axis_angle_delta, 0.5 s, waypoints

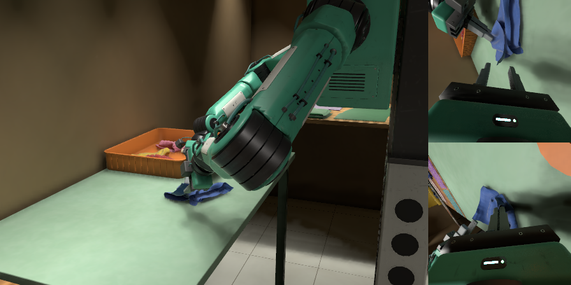R 505 71 35, 1 70 -72, -7 -71 -70, 2. L 457 186 82, 60 -50 -62, -37 52 -77, 42. Base. Camera -26 1189 489, 36 -90 -26, -93 -37 -1

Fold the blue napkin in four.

right position: 0.0 0.0 0.0; rotation: 0.96 0.25 0.14 0.1; gripper: 0.3
left position: 0.2 -0.9 0.1; rotation: 1.00 -0.06 0.06 18.6; gripper: 3.8
base: 0.0 0.0 0.0
